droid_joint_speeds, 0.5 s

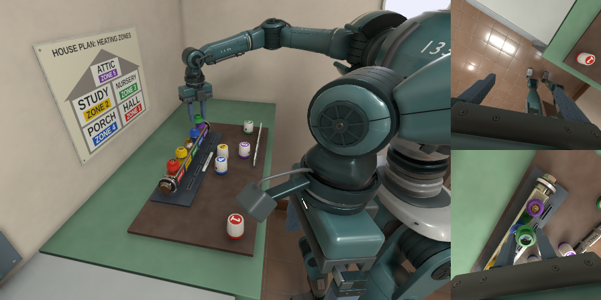R joints 93 52 -104 75 -85 80 -97, 535 -366 149, -1 -1 -100, -87 -50 1, 37. L joints -32 130 28 123 -67 64 -132, 369 270 236, 0 0 -100, 0 -100 0, 110. Torso joints 490. Base. Camera 488 437 520, -6 -84 -54, -100 7 0

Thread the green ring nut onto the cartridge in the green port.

[-0.07, -0.37, 0.08, -0.17, 0.00, 0.01, -0.68, 1.00, 0.00, 0.00, 0.00, 0.00, 0.00, 0.00, 0.00, 0.00, 0.000, 0.000, 0.000, 0.000]
